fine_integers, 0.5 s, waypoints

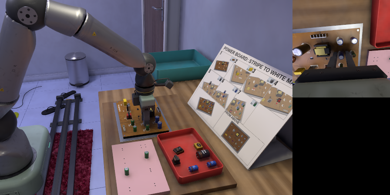R 524 29 47, 0 0 -100, 1 -100 0, 27. Base. Camera 381 -693 561, 17 85 -49, 98 -21 -1
52357,2862,4664,31401,155,2,2715,0,0,0

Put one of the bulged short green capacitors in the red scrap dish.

52361,2677,7636,31401,155,2,2713,5,11,0
